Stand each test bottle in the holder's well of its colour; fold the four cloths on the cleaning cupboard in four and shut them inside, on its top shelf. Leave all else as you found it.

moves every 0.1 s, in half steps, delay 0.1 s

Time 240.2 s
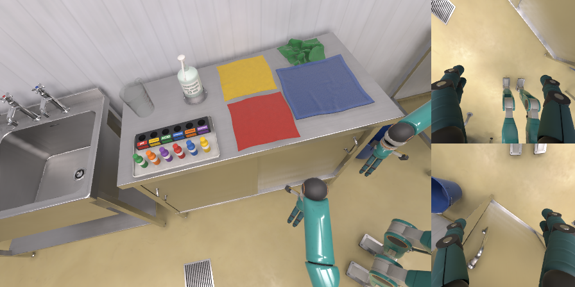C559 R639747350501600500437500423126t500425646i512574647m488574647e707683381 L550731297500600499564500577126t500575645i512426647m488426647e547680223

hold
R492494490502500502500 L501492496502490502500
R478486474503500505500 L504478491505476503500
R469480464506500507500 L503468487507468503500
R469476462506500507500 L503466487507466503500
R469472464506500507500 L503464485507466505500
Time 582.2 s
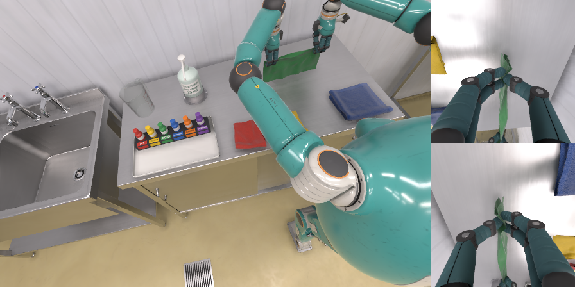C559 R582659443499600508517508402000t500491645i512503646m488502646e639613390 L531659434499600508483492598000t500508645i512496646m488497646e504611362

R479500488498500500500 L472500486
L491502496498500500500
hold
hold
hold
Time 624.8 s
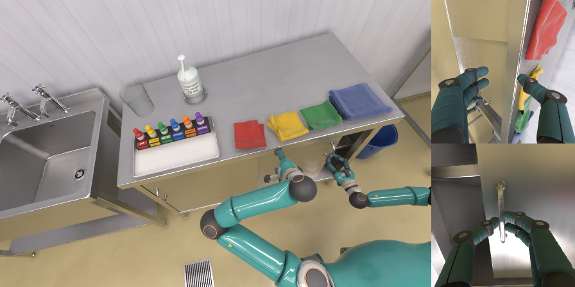C559 R604762365483511598401501483005t500486646i512508645m488509645e690752306 L529691332488571569488430570049t500534645i512467647m488467647e469679276

R427498485500494502500
R427498485500494500500
R427496485500492500500
R427496485
R427498485500494502500
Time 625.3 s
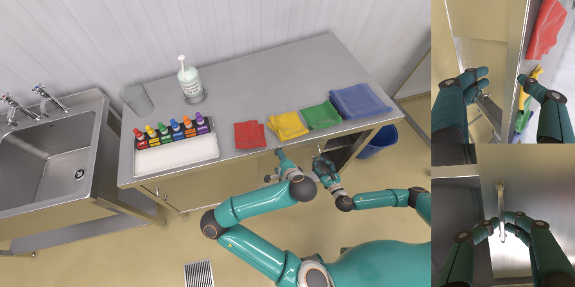C559 R587762362480510597402500480005t500486646i512508645m488509645e675759308 L529691332488571569488430570049t500534645i512467647m488467647e469679276

R427496483500494502500
R427496483500492500500
R427496485
R427496485500494502500
R427496485500494502500
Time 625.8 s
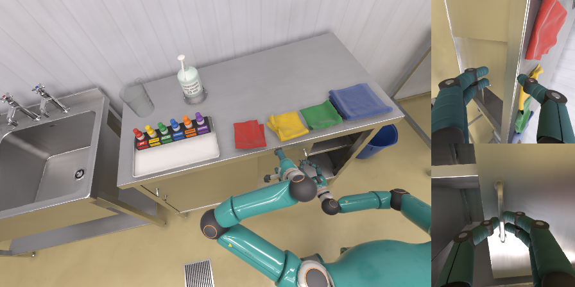C559 R570762359477510597403500477005t500486646i512508645m488509645e659763308 L529691332488571569488430570049t500534645i512467647m488467647e469679276

R427496485500494500500
R427496483500494500500
R427496483500494500500
R427496483500494502500
R427496483500492502500
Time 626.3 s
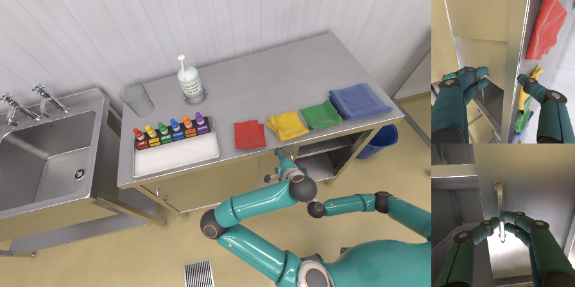C559 R553762356475510596403500475005t500486646i512507645m488509645e643764306 L529691332488571569488430570049t500534645i512467647m488467647e469679276

R431496484
R453496490
R476496493
hold
hold
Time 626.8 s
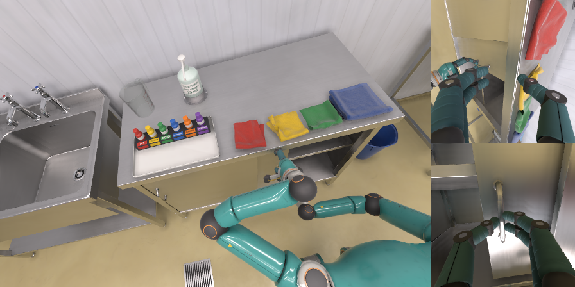C559 R543762354473510596404499473005t500486646i512507645m488509645e633763304 L529691332488571569488430570049t500534645i512467647m488467647e469679276

hold
R489496496t500521490i500490495m500491496
R483496496
R480496494
R478496495
R478496495
R478496495
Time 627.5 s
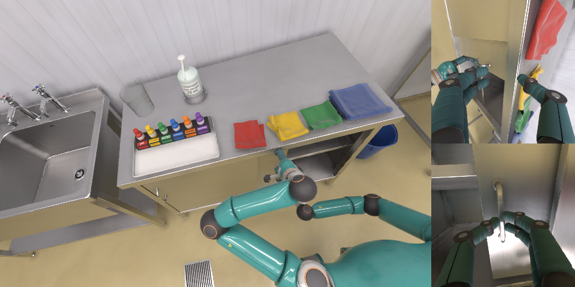C559 R541762353473510596404500473005t500486646i512507645m488509645e631763304 L529691332488571569488430570049t500534645i512467647m488467647e469679276

R480496494
R480496494
R480496494
R478496495
R478496495
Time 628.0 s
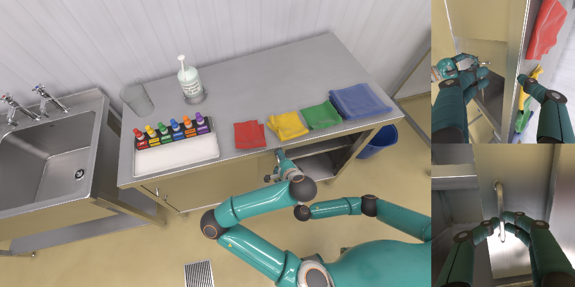C559 R538762353473510596404500473005t500486646i512507645m488509645e628762303 L529691332488571569488430570049t500534645i512467647m488467647e469679276

R480496494e486490503
R480496494500496500500
R478496495
R478496495
R480496494
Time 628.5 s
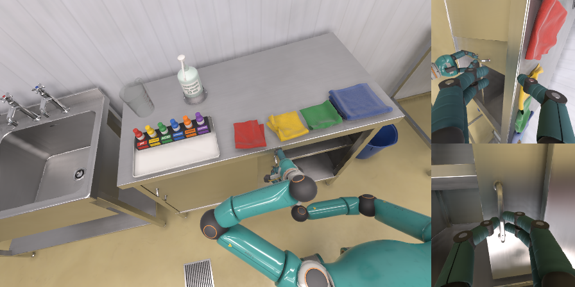C559 R535762352472511596404500472005t500486646i512507645m488509645e625761303 L529691332488571569488430570049t500534645i512467647m488467647e469679276

R480496494
R478496495
R478496493
R480496494
R480496494
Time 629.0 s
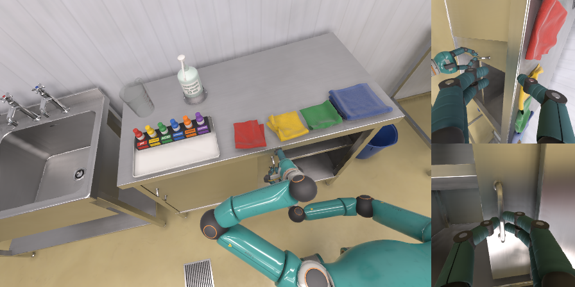C559 R532762352473511596404500472004t500486646i512507645m488508645e622760302 L529691332488571569488430570049t500534645i512467647m488467647e469679276

R480496494
R478496495
R478496495
R480496494
R480496494
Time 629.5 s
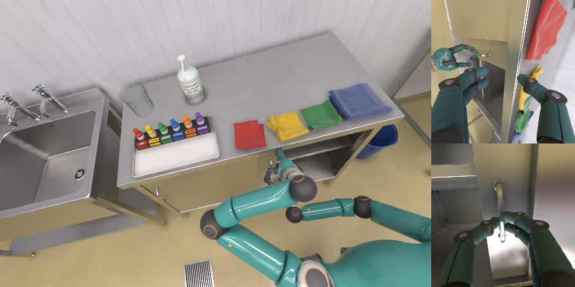C559 R529762351472511596404500472004t500486646i512507645m488508645e619759301 L529691332488571569488430570049t500534645i512467647m488467647e469679276

R478496495
R478496493
R480496494
R480496494
R480496494
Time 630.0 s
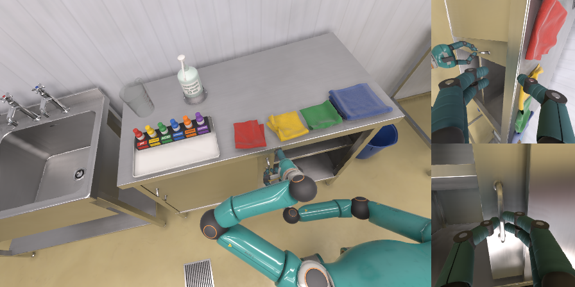C559 R525762351472511596404500472004t500486646i512507645m488508645e616758300 L529691332488571569488430570049t500534645i512467647m488467647e469679276

R480496494i500491497
R478496493
R500500500500500500500
R502498500500498500500i500492496
Ri500490495m500491496
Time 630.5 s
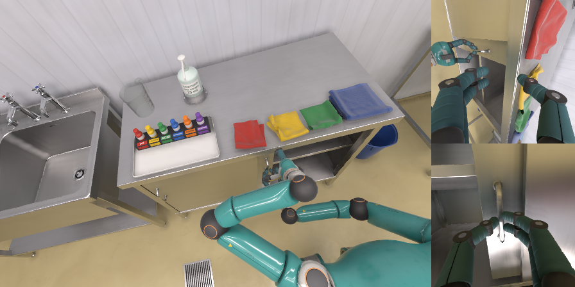C559 R524762350473511596404500473004t500486646i512506645m488507644e615758299 L529691332488571569488430570049t500534645i512467647m488467647e469679276

Ri500489494
hold
Rt500520491
R500500500500500500500
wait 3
R500500500
Rm500489495
hold
Rt500516492i500491496m500490495
Rt500512495i500494498m500493497
Rt500506497i500497499m500496498
R496498501502498500500t500501500i500499500m500499500
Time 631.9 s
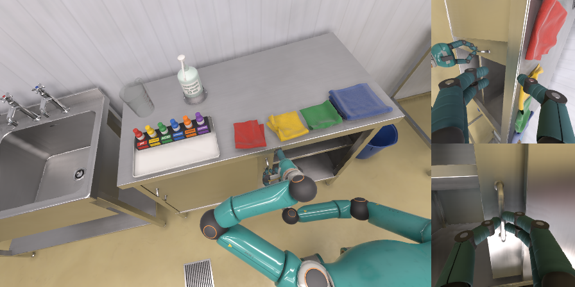C559 R525762350473511596404500473003t500488646i512507645m488509645e615758299 L529691332488571569488430570049t500534645i512467647m488467647e469679276

R496496501t500499500i500501500m500501500
Rt500498500i500503500m500503500
R497498503500498502500t500497499i500504500m500504500
Rt500494499i500509500m500508500
Rt500490499i500512501m500510501
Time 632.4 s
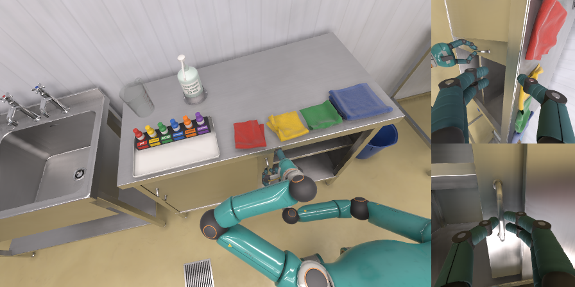C559 R524762350471510595404500471011t500483646i512510645m488512645e615758300 L529691332488571569488430570049t500534645i512467647m488467647e469679276

R500500500i500511502m500509502
Rt500496500i500508502m500506501
hold
Rt500501500m500502500
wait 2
R500498498
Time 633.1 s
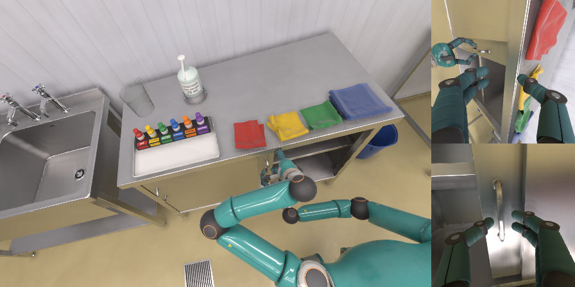C559 R524762350471510595404500471030t500475645i512522647m488522646e616758300 L529691332488571569488430570049t500534645i512467647m488467647e469679276

hold
hold
hold
R507500478500502500500
R515498458
R519496449500502498500
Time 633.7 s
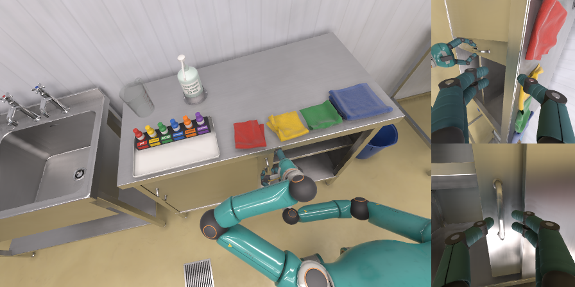C559 R525761348472510595404500472030t500475645i512522647m488523646e616759299 L529691332488571569488430570049t500534645i512467647m488467647e469679276

R519496455500502498500
R510498471
hold
hold
hold
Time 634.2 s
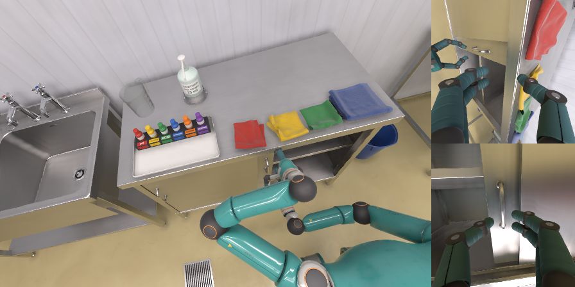C559 R528761339473511596404501472030t500475645i512522647m488523646e617762296 L529691332488571569488430570049t500534645i512467647m488467647e469679276

R500500500 B497498500
B489491499
B478483498
B470477497
B468475496
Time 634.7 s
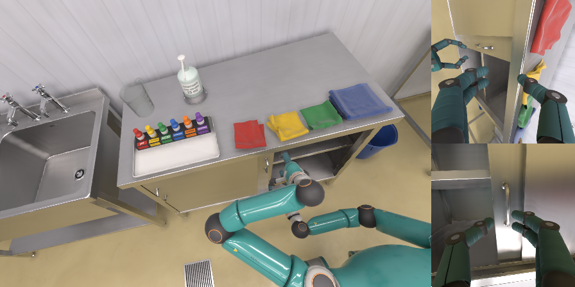C559 R534761334473511596404501473030t500475645i512522647m488523646e622762292 L535692328489572569488430571049t500534645i512467647m488467647e473679272

B473478496
B482485498
B492494499
hold
hold
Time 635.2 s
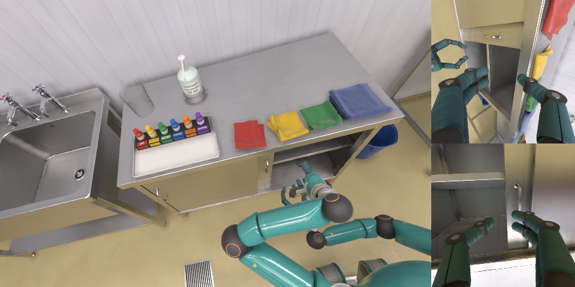C559 R546761325474510596404500474030t500475645i512522647m488523646e634762281 L547691319489571569489430570049t500534645i512467647m488467647e485679263

hold
hold
hold
R504500501500500498500t500499500i500502500m500502500
R535496509501500485500t500491500i500510500m500510500 L500498502
R567490518500498473500i500510500m500510500 L501498506
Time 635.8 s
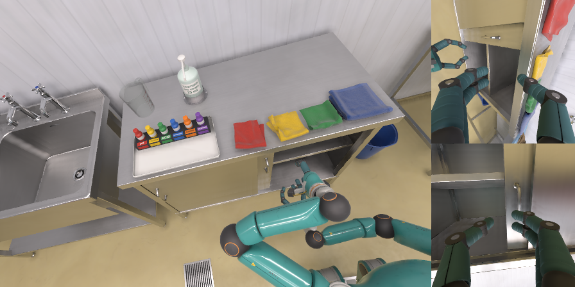C559 R546761326474511596404501474030t500475645i512523647m488523646e634762282 L546691319489571569489430570049t500534645i512467647m488467647e485679263

R578486522501498467500t500492500 L504498507500498500500
R576484520501498467500e560496540 L504498507e505490503
R569482517501498467500e551490538 L504496507e503486497
R563478517501498467500t500496500i500504500m500504500e546486533 L504496507502500500500t500504500i500496500m500496500e504488499
R554478515499498467500t500492500i500508500m500508500e539482530 L506498507t500508500i500492500m500492500e505494503
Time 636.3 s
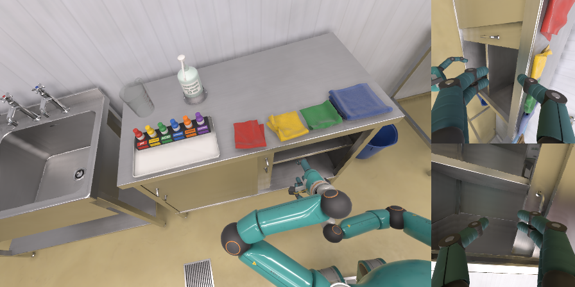C559 R565757331476518595408528471050t500466645i512532647m488533646e650763291 L547691321489571569488430570049t500534645i512467647m488467647e486678264

R550476512499496469500t500493500e536480531 L506498509i500493500
R545474510497492470500 L506498509
R543470511495490470500 L508498508500502498500
R541466509494488471500 L508498508499504496500
R541464507495488468500 L508498508
